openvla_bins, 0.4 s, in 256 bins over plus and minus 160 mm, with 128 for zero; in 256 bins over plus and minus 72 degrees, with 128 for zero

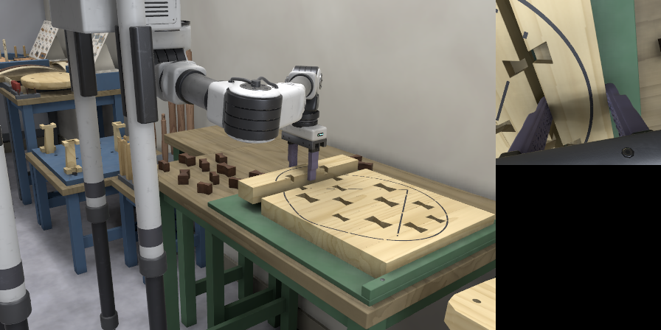R 133 15 1240, 0 94 33, -59 -27 76, 58. Base. Camera 485, 0 -95 -33

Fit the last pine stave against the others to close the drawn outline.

130 135 131 128 128 128 111 128 128 128
